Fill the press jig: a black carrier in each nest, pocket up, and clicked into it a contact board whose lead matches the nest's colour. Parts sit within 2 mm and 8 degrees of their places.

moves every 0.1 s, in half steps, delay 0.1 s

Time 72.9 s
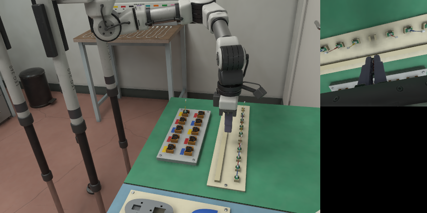C530 R539626426501600500471500404005e535551515

R418498578
R417502576
R418504571
R427506562503500501500
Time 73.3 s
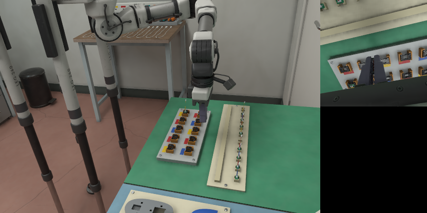C530 R522625441501600500471500404005e533548529

R440506549
R457504533
R472504520
R487502510
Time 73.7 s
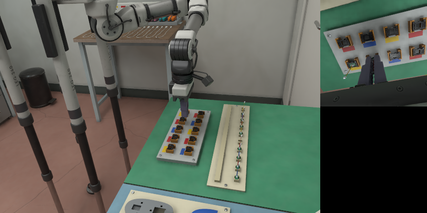C530 R509626451500600501471501404005e531547536

hold
hold
hold
R500508500
R501514502
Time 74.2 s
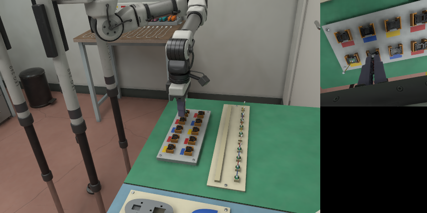C530 R507626452500600501471501404005e531547537

R503518501
R502516499
R500514500
R500514500
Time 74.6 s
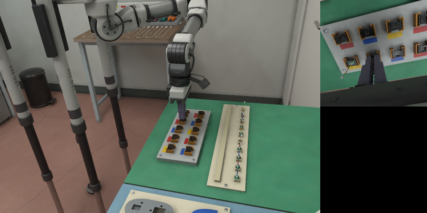C530 R508629452500600501471501404005e531548537

R500516500
R500520500
hold
hold
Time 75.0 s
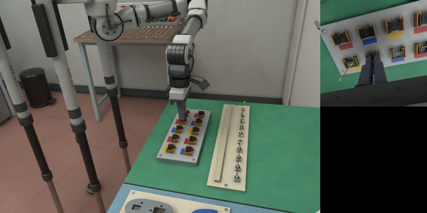C530 R508630452501600501471501404005e531549536

R500510500
R500502500501500502513
hold
hold
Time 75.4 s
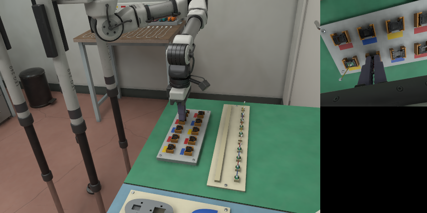C530 R508630452500600501471501404005e531549536

hold
R500500500
hold
R500496500
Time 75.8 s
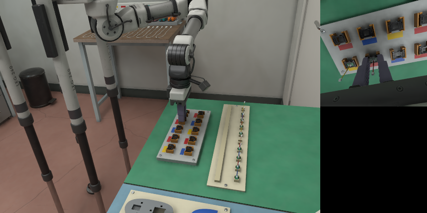C530 R508630452500600501471501404018e531549536

R506486499
R516470496
R528444489e496478505
R538428481
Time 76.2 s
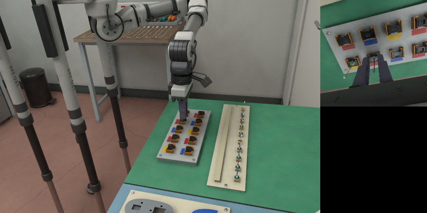C530 R510626452500600501471501404018e531547537

R550440454
R557466425
R558492403
R558502399
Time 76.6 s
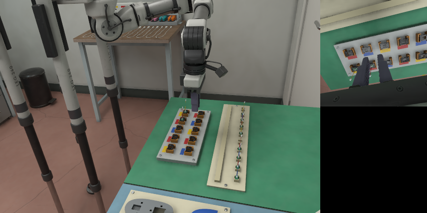C530 R520616441500600501471501404018e532543531

R557508397497500499500
R557508397
R557510397
R556508400
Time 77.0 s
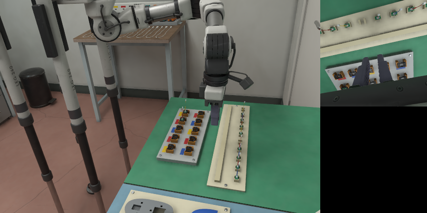C530 R532617421499600501471500404018e535546513

R550508413
R540506427
R529504449
R518504467
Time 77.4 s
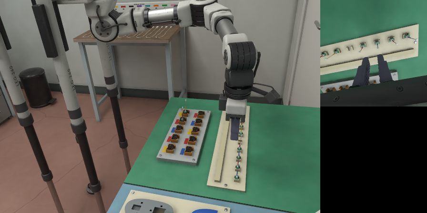C530 R542618404499600501471501404018e533549495

R509504483
R503502494
hold
hold
R500508500
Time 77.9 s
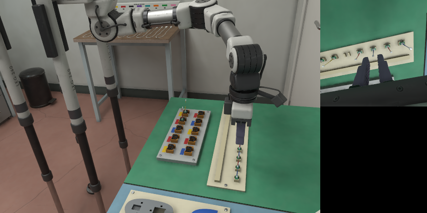C530 R544619401500600501471501404018e533550490

R500518500
R500534500
R501542502
R501544502
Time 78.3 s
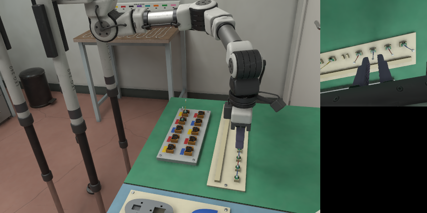C530 R544623401500600501471501404018e533552490

R500540500
R500534500
R501526502
R500518500
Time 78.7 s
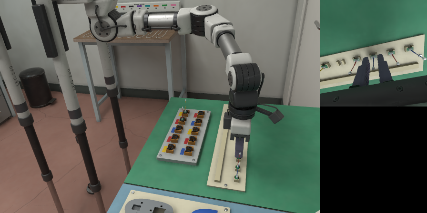C530 R544631402500600501471501404018e533556490

R500512500
hold
hold
R500500500500500500482
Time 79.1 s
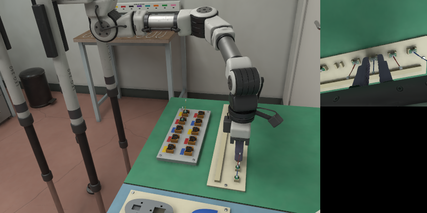C530 R544633402500600501471501404018e533557490

hold
hold
hold
hold
hold
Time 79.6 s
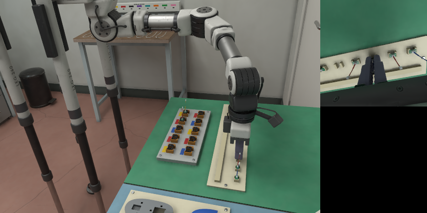C530 R544633402500600501471501404005e533557490

R500498500
R497486502
R490472506
R463462520
R438466537
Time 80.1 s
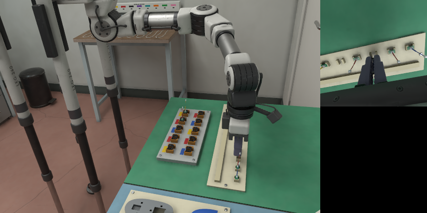C530 R542630402500600500471500404005e533556490

R424478561
R423490580
R425498592
R426500594
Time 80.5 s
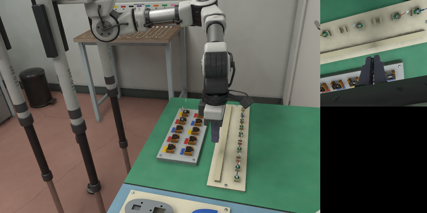C530 R527625415501600500471500404005e535551502

R424502590
R424504586e499496564
R432506575
R442506560
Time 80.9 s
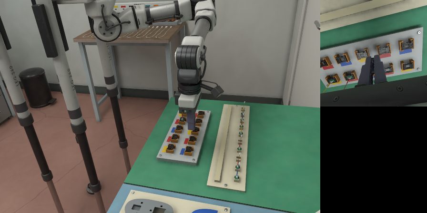C530 R512625432500600500471500404005e535548516

R459504541503500501500
R473504526
R487502514
hold
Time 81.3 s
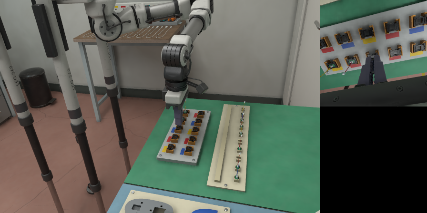C530 R504626440500600501471501404005e534548522

hold
hold
R500508500
R500516500
R500518500
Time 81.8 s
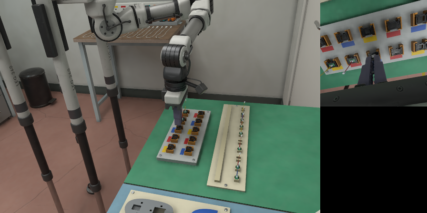C530 R504627440500600501471501404005e534548522

R502514499
R500514500
R500514500
R500514500
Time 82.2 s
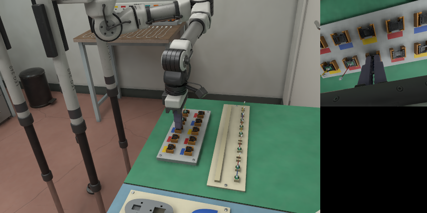C530 R504630440500600501471501404005e534549522

R500520500
hold
hold
R500510500
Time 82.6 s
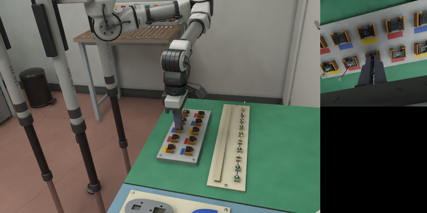C530 R504630440500600501471501404005e534550522

R500502500500500500513
R500500500
hold
hold
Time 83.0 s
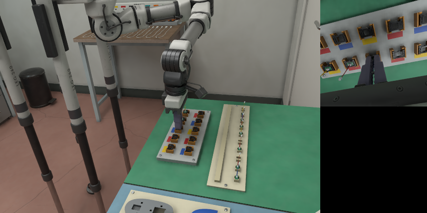C530 R504630440500600501471501404007e534549522

hold
hold
R502498499
R506486499
R514470497
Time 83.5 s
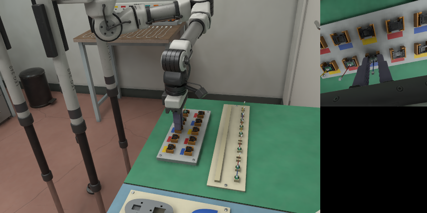C530 R504630440500600501471501404018e534549522

R527444492
R540428482
R562440463
R579466444
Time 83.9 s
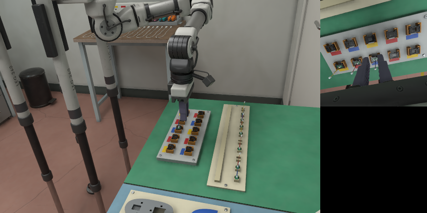C530 R510618437500600501471501404018e533544523

R590492431
R592504428
R592510428
R589510430
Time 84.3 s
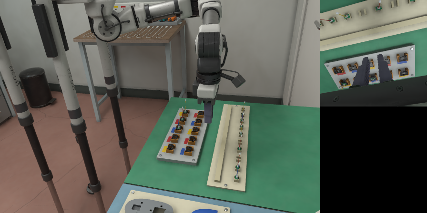C530 R529617424500600501471501404018e534544515

R578510438
R565508448
R546506463
R530504476
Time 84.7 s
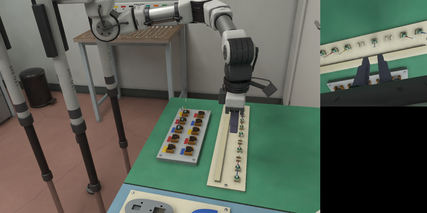C530 R544618413500600501471501404018e534548503

R515504489
R505502497
hold
hold
